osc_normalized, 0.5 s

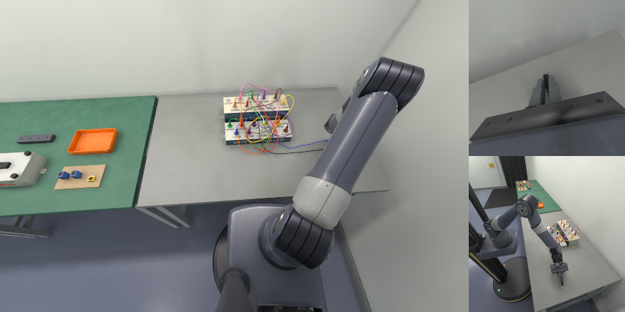R 478 -396 42, 2 -74 -68, -100 -2 0, 11. Base. Camera 8 154 740, 50 2 -87, 3 -100 0

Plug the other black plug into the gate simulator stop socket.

[0.201, 0.453, 0.260, 0.472, -0.025, -0.196, 1.00, 0.000, 0.000, 0.000]
